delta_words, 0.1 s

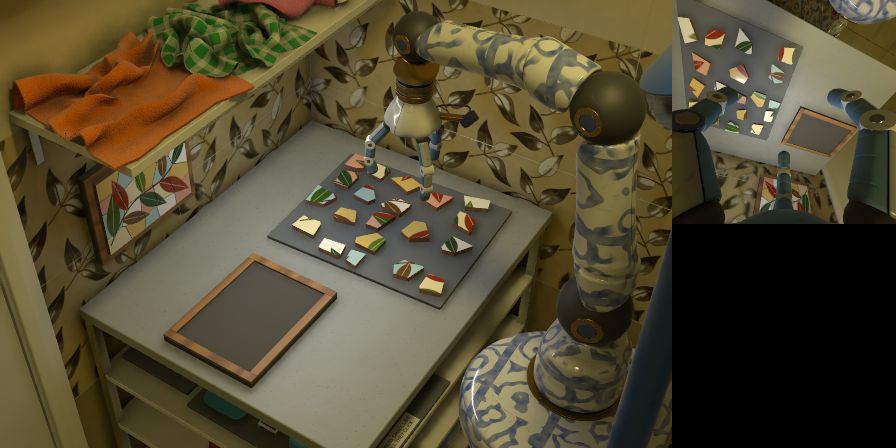R 116 942 1244, 0 100 0, -67 0 -74, 110, tips 0 -65 147, 54 31 147, -54 31 147. Base. Camera 1206, -1 65 76, 100 1 0

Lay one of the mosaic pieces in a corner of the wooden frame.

R right 2 down 17 away 31 cw 5 close 16t500507500i491495500m509495500 B500500500
